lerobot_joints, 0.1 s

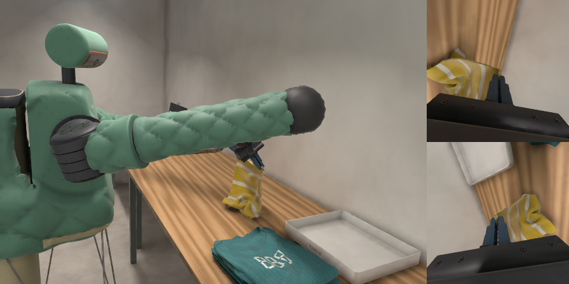R joints 108 31 -110 117 59 -75 8, 772 -22 252, 61 -4 -79, -79 6 -61, 4. L joints 68 52 -66 124 39 -80 -27, 787 199 259, 74 -5 -67, 67 -5 74, 3. Torso joints 652. Base. Camera 29 -1081 644, 43 87 -23, 90 -43 5
{"right_j1.pos": 107.7, "right_j2.pos": 30.5, "right_j3.pos": -109.9, "right_j4.pos": 116.9, "right_j5.pos": 59.4, "right_j6.pos": -74.9, "right_j7.pos": 8.0, "right_grip.pos": 4, "left_j1.pos": 68.1, "left_j2.pos": 52.1, "left_j3.pos": -66.1, "left_j4.pos": 124.2, "left_j5.pos": 39.2, "left_j6.pos": -80.4, "left_j7.pos": -26.7, "left_grip.pos": 3, "t1.pos": 652.1, "forward.pos": 0.0, "left.pos": 0.0, "turn_left.pos": 0.0}

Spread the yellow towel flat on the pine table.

{"right_j1.pos": 110.3, "right_j2.pos": 31.0, "right_j3.pos": -109.0, "right_j4.pos": 116.6, "right_j5.pos": 58.5, "right_j6.pos": -74.7, "right_j7.pos": 5.9, "right_grip.pos": 0, "left_j1.pos": 71.2, "left_j2.pos": 50.8, "left_j3.pos": -64.7, "left_j4.pos": 122.9, "left_j5.pos": 42.2, "left_j6.pos": -83.5, "left_j7.pos": -27.1, "left_grip.pos": 0, "t1.pos": 652.5, "forward.pos": 0.0, "left.pos": 0.0, "turn_left.pos": 0.0}
